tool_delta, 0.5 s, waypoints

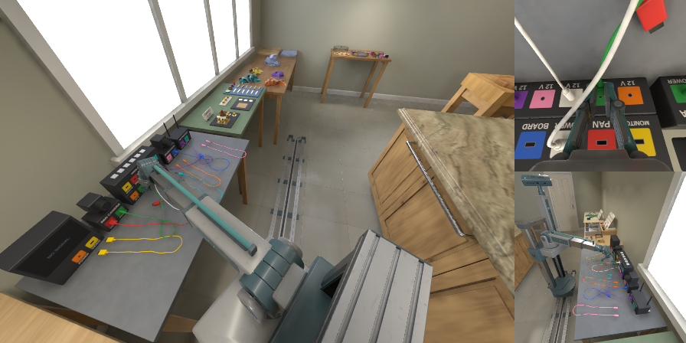R -609 749 587, -49 86 13, -26 0 -97, 11. Base. Camera 805, 0 73 69, 100 0 0

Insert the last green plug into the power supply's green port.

R482500515500500500489 B500500500
